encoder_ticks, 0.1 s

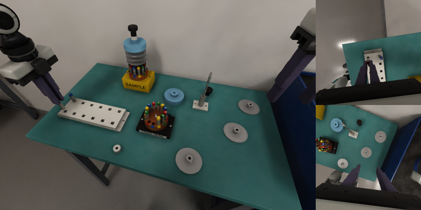R joints 113 56 -87 108 109 -107 54, 404 -269 228, 0 0 -100, 0 -100 0, 60. L joints 102 64 -101 94 95 -89 -72, 473 384 90, 0 0 -100, 98 -20 0, 9. Torso joints 345. Base. Head 5 49. Camera 148 6 462, 66 5 -75, 8 -100 0
3335,2691,1053,3272,3293,832,2665,60,3211,2778,899,3114,3130,1030,1224,9,345,0,0,2048,2101,2601

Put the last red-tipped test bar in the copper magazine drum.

3335,2691,1053,3272,3293,832,2664,60,3257,2763,938,3111,3159,952,1231,0,345,0,0,2048,2101,2601
